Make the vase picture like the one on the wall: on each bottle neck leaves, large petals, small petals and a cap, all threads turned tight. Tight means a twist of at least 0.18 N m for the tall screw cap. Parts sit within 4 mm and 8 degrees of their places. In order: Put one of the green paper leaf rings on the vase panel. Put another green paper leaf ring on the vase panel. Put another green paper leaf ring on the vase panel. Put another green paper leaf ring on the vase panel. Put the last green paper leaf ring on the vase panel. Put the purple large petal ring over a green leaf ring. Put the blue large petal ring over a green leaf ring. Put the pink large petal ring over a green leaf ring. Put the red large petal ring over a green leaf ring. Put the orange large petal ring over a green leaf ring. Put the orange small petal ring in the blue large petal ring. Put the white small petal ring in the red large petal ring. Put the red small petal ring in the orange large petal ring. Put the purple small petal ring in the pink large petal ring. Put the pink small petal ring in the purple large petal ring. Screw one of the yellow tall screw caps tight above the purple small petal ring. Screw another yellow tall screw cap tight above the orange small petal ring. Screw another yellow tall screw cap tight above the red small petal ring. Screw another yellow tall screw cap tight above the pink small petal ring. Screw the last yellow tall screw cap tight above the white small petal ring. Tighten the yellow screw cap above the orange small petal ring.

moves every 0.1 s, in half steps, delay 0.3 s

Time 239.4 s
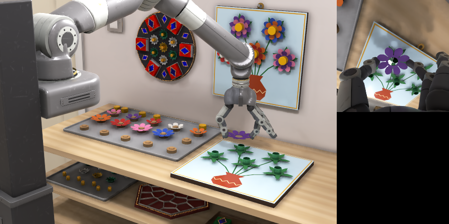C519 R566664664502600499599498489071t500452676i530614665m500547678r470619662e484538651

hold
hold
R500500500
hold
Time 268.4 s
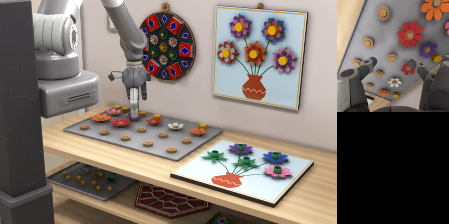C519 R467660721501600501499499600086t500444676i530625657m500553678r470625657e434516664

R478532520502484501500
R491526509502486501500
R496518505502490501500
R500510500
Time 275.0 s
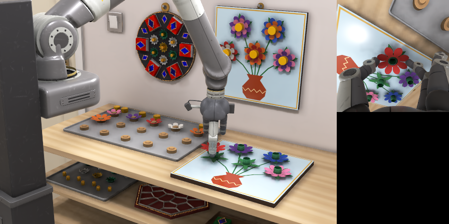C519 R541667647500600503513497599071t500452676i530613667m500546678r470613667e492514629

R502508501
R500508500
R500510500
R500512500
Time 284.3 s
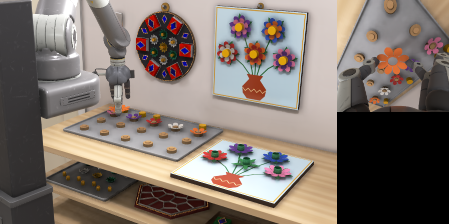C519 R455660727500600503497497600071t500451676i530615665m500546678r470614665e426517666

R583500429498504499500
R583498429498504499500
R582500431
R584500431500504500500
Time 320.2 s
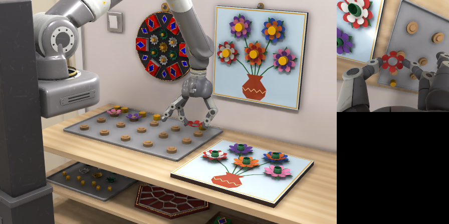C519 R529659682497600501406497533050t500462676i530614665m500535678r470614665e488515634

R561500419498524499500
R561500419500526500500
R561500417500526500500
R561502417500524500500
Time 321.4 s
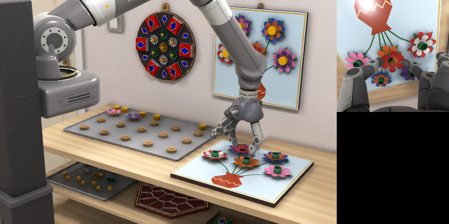C519 R566664632498600503440496580050t500462676i530614665m500535678r470614665e505520610

hold
R499500502
hold
hold
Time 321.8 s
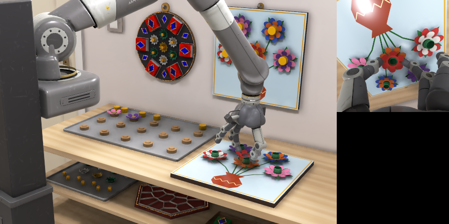C519 R567667631498600503447497585050t500462676i530614665m500535678r470614665e506523611

hold
hold
R499500502
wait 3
R504502501
R506506502
R505508504500502500500
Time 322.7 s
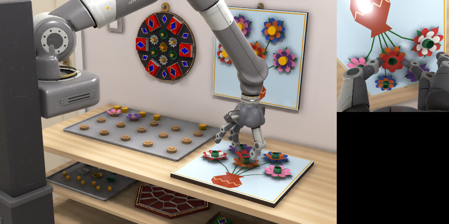C519 R567667632498600502447497585050t500462675i530614665m500535678r470614665e506523611

R505508504
R504506501
R502508501
R500508500
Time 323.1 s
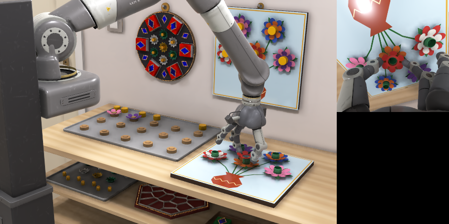C519 R568669632498600503448497585050t500462675i530614665m500535678r470614665e507525611

R500508500
R500506500
R500502500
hold
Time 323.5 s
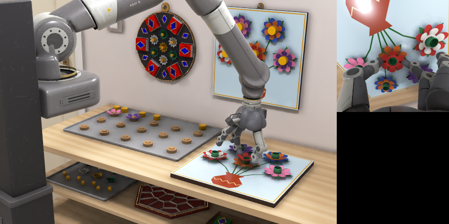C519 R568670632498600502448497585050t500462675i530614665m500535678r470614665e507526612

hold
Rt500501500m500498500
Rt500499500m500499500
Rt500498500m500502500
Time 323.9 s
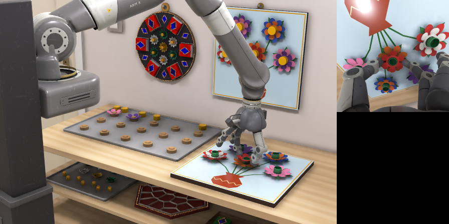C519 R568671632498600503448497585050t500462675i530614665m500535678r470614665e508527612

Rt500497500m500503500
Rt500496500m500504500
Rt500493500i500503498m500508500r500503498
Ri500506495r500507495
Ri500508495r500507495
Ri500506495r500506495
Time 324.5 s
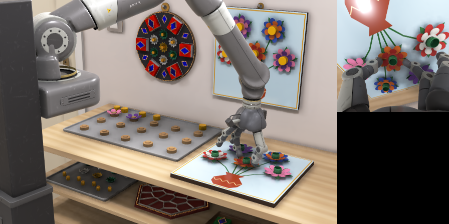C519 R568671632498600503448497585055t500459676i530614665m500538678r470614665e508527612

Ri500504497r500505497
R500496500i500503498
R500488500
R499476502
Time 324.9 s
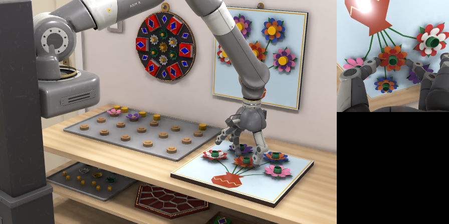C519 R568671632498600503448497585067t500454675i530622659m500544678r470621660e508527612

R497462503
R484458516500498500500
R466462537500496500500
R451474558500494500500r500501500
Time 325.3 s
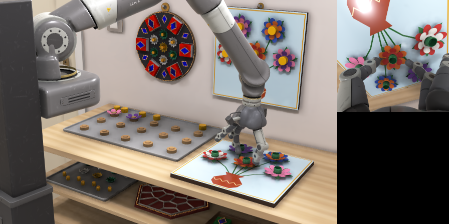C519 R568668633498600503448497585067t500454675i530625657m500544678r470624657e507525611

R440486571500490500500
R435496575502488501500
R432500576502488501500
R432500576500488500500
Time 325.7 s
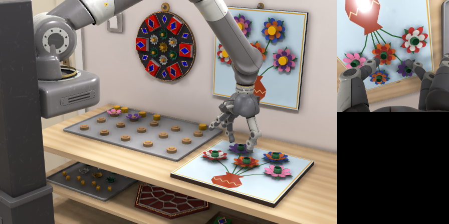C519 R561660640498600503445497584067t500454675i530625657m500544678r470625657e502517615

R434500577500488500500e463490549
R434500577503488499500
R434500577503488499500
R434498577502488501500
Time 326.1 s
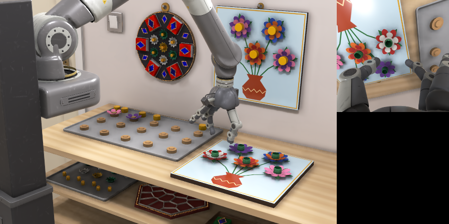C519 R546660657498600504438496578067t500454675i530625657m500544678r470624658e495513623

R434500577500488500500
R434500577500488500500
R432500576502488501500
R435500575503488499500
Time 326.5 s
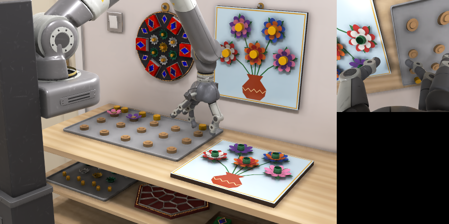C519 R532659675499600505431496572067t500454675i530625657m500544678r470624658e487512633

R435500575503488499500e456506542
R432500576502488501500
R432500578500488500500
R436498578501488498500
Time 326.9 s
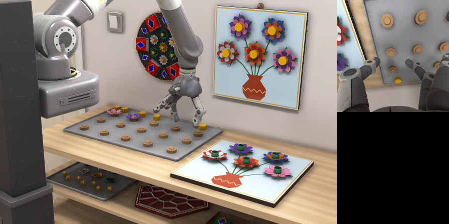C519 R517660692499600505424496565068t500454675i530625657m500544678r470624658e479513642

R434500577503488499500
R433500575503488499500
R435500575503488499500
R434500577502488501500
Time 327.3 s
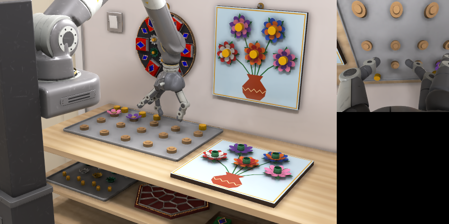C519 R502659710499600505418496558068t500454675i530625657m500544678r470624658e469515651

R434500577502488501500
R435500575501488498500
R434502577503488499500e453536535
R438510572503488499500
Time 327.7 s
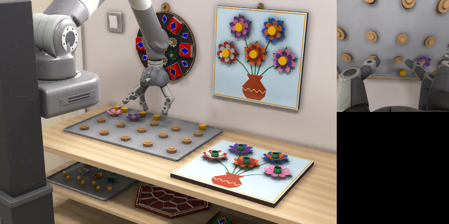C519 R487660727499600506413496550068t500454675i530625657m500544678r470624658e460520659

R446518560503488499500
R461526546503488499500
R475532532503488499500
R486530516502490501500
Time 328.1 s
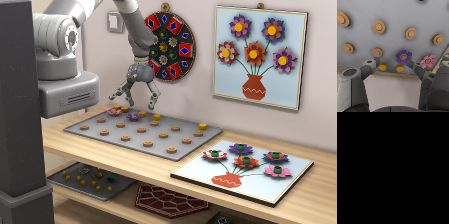C519 R472661744499600507409496541068t500454675i530625657m500544678r470624658e451529666

R494522506502494501500
R499514502503496499500
hold
hold
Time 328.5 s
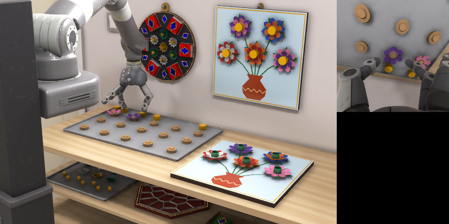C519 R466667752499600507406496533068t500454675i530625657m500544678r470624658e448538670

hold
hold
hold
R501500498
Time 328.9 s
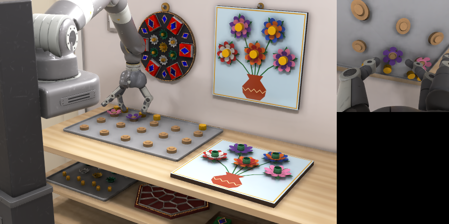C519 R466669752499600508405497531068t500454675i530625657m500544678r470624658e448539671

hold
R501498498
hold
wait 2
R498510499t500502500m500497499r500501499
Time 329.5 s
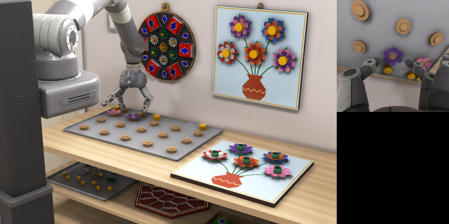C519 R466669752499600508405497531068t500454675i530625657m500544678r470624658e448539670

R498522499497500501500i500497502m500496499r500498501
R498528499i500499500m500498500r500501499
R500528500i500501499r500504496
R500520500r500503497
R500516500r500505496
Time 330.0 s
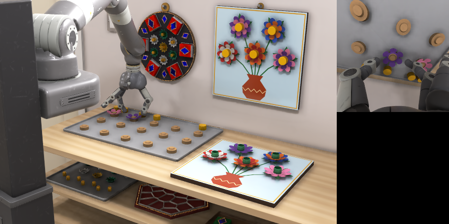C519 R466671751499600508405496531065t500454676i530624658m500542677r470622659e448541671

R499508502r500503497
R500502500r500505496
Rr500504496
Rr500503497
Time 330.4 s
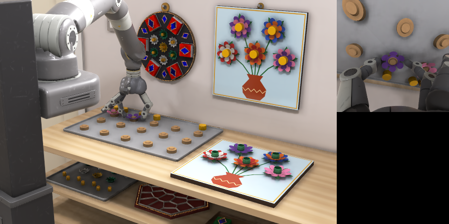C519 R466676752499600507405496531064t500455676i530625657m500542678r470621661e448545672

Rt500504500m500496500
Rt500505500m500495500
Rm500495500
Rt500505500m500495500
